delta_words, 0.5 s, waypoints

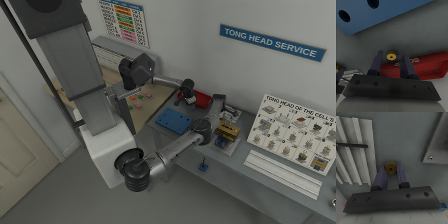R 225 1199 991, 8 100 -3, -34 0 -94, 24. L 48 1173 1109, 9 100 4, -42 0 91, 42. Base. Camera 1215, -6 74 67, 100 8 0

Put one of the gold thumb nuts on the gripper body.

R right 33 up 113 near 8 ccw 28 close 24 B500500500
